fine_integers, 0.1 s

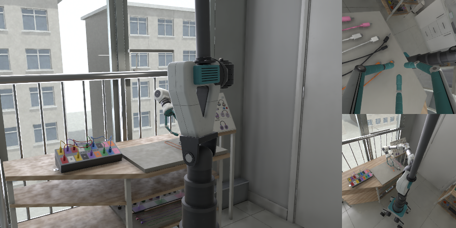R 398 -366 124, -70 20 -68, -9 93 37, 31, tips 0 -22 200, 19 11 200, -19 11 200. Base. Camera -628 870 533, 65 -74 -18, -75 -66 -1
39798,-36645,12419,2891,-23406,-4031,3098,0,-2181,19956,1884,1121,19971,-1888,1116,19960,0,0,0

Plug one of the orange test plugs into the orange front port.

39649,-36771,11946,2913,-23420,-4003,3072,0,-2187,19953,1896,1118,19966,-1899,1115,19955,14,-3,-2
